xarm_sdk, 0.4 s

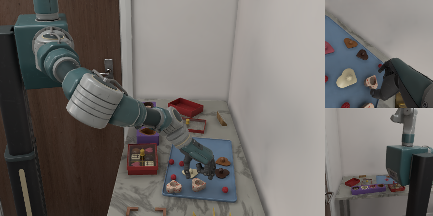R 470 -356 54, 0 -2 -100, 94 -35 1, 36, tips 15 12 125, 15 81 125, 6 44 74, -10 41 66, -21 39 59. Base. Camera 97 -1210 716, 25 87 -42, 96 -27 1
arm.set_servo_cartesian([470.3, -355.8, 54.1, 179.5, 1.2, 69.8])
arm.set_gripper_position(319)
arm.move_thumb(15.1, 11.5, 124.6)
arm.move_index(15.0, 81.3, 125.3)
arm.move_middle(6.4, 43.6, 74.1)
arm.move_ring(-9.7, 40.7, 65.9)
arm.move_little(-21.4, 39.4, 59.2)
base.move(0.0, 0.0, 0.0)

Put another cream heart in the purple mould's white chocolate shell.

arm.set_servo_cartesian([474.1, -353.0, 37.3, 179.5, 1.3, 69.9])
arm.set_gripper_position(317)
arm.move_thumb(15.2, 11.7, 124.6)
arm.move_index(15.0, 80.7, 125.3)
arm.move_middle(6.4, 43.6, 74.0)
arm.move_ring(-9.7, 40.8, 65.6)
arm.move_little(-21.2, 39.4, 58.9)
base.move(0.0, -0.1, 0.0)
